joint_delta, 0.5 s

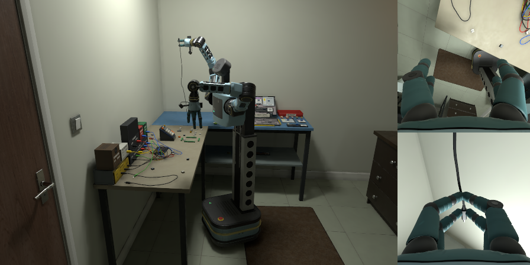R joints 37 136 25 94 70 -90 -48, 261 -530 1571, 54 -84 -3, 84 54 0, 0, tips 19 -6 128, 19 4 128, -19 10 130, -19 -10 130. L joints -6 122 22 103 124 -95 112, 412 361 1131, 0 0 -100, -1 -100 0, 112, tips 19 66 131, 19 -66 131, -19 -66 131, -19 66 131. Torso joints 670. Base. Camera 866 1882 1600, -29 -91 -31, -95 30 -1

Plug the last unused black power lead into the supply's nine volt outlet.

Rt500526481i500462465m500458463r500543463 B500500500
